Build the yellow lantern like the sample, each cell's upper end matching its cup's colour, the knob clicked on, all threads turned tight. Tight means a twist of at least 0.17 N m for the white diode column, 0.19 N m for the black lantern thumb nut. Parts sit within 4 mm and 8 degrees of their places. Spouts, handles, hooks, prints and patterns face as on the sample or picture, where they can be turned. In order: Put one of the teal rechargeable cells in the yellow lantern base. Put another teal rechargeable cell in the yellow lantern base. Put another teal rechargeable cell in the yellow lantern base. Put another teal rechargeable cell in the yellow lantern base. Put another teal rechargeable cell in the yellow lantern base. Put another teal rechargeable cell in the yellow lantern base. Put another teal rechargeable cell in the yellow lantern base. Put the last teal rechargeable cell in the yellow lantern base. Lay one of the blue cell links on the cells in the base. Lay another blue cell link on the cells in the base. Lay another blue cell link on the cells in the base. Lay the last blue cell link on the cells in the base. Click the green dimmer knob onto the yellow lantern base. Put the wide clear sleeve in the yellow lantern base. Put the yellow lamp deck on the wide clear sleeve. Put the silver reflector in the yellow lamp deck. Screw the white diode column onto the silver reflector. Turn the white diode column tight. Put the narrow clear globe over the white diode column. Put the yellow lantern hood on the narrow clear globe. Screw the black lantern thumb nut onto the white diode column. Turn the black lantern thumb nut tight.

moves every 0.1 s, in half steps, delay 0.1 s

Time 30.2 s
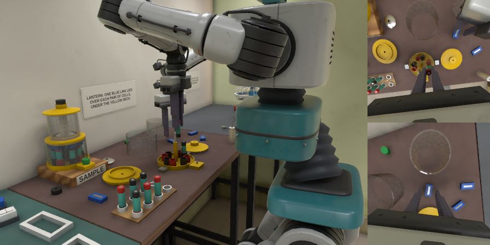C514 R492584525500600501582500558042e557484546 L499561479500600500550500587016e471476412

L498544501
L500554500
L500554500
L500546500
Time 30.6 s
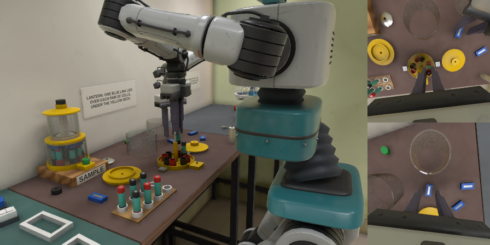C514 R492584525500600501582500558042e557484546 L499569479500600500550500587016e471480413

L500536500
L500530500
L500528500
L500518500
